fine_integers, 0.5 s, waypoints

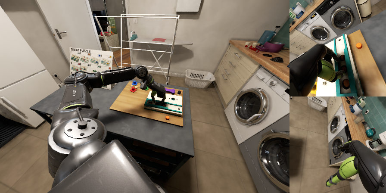R 385 -305 345, 0 0 -100, 100 0 0, 96, tips 15 -12 123, 21 106 124, 4 106 125, -13 107 122, -28 104 102. L 453 310 71, -1 -5 -100, -68 74 -3, 18, tips 15 -24 125, 15 -69 125, 7 -44 67, -10 -42 59, -22 -41 54. Base. Head 45 42. Camera 79 60 508, 53 53 -67, 71 -71 0
38456,-30464,34529,-22211,-22202,0,9600,1493,-1202,12307,2112,10564,12424,394,10633,12532,-1255,10668,12163,-2816,10436,10223,45278,31005,7131,11289,-29044,644,1797,1498,-2369,12467,1543,-6910,12547,660,-4422,6652,-991,-4167,5916,-2212,-4061,5357,0,0,0,7848,7326

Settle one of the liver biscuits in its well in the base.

38538,-30477,34493,-22208,-22199,7,9600,1492,-1200,12307,2112,10562,12425,393,10631,12533,-1256,10666,12164,-2816,10434,10224,46749,28202,6974,7905,-26989,1617,1688,1507,-2407,12405,1543,-6972,12548,664,-4335,7432,-987,-4127,6522,-2144,-3967,5859,3,-3,-1,7832,7331
